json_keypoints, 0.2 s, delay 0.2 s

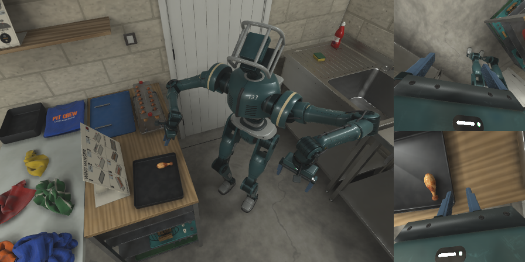R 434 -315 931, 33 -22 -92, -53 -85 1, 31. L 352 411 1171, 0 0 -100, 0 -100 0, 110. Base. Camera 932 482 1998, -47 -49 -73, -67 74 -6
{"right": {"points": [395.0, -289.7, 1041.8, 448.1, -293.9, 931.2, 420.8, -337.1, 931.6]}, "left": {"points": [351.7, 410.6, 1291.1, 351.8, 345.6, 1171.1, 351.7, 475.6, 1171.2]}, "base": [0.0, 0.0, 0.000]}

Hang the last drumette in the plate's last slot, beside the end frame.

{"right": {"points": [435.4, -221.0, 1004.3, 489.8, -225.8, 894.4, 462.4, -269.0, 894.7]}, "left": {"points": [351.5, 410.7, 1290.9, 351.6, 345.7, 1170.9, 351.5, 475.7, 1170.9]}, "base": [0.1, 0.2, 0.000]}
